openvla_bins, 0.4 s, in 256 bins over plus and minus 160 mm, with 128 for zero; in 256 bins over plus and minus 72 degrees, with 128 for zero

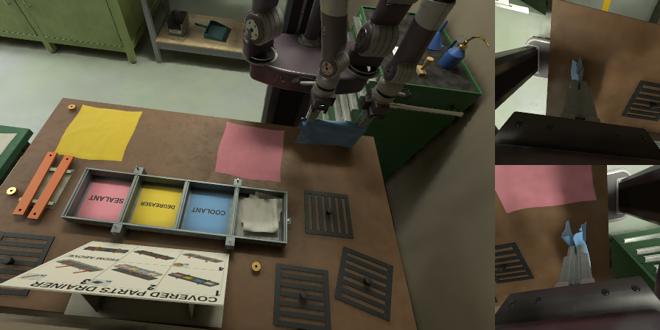R 230 -169 898, -7 53 84, 8 -84 53, 2. L 418 -152 905, -8 52 85, -8 84 -53, 2. Base. Camera 812, 8 -53 -85

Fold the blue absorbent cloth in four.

128 128 128 128 128 128 5 128 128 128 128 128 128 4 128 128 128
